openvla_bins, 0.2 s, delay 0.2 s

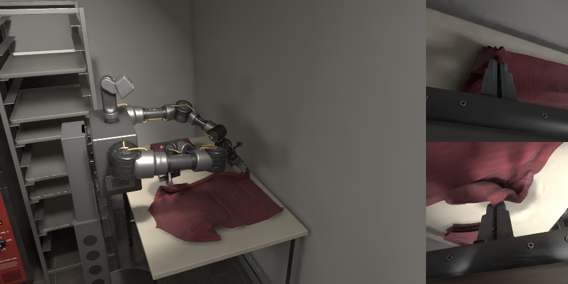R -234 212 1825, -10 58 81, -92 26 -31, 3. L 176 162 2007, 57 69 45, 38 26 -89, 3. Base. Camera 1079, 1 -90 -43

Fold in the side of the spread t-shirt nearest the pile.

138 147 112 128 120 120 13 133 139 120 126 130 127 12 128 128 128
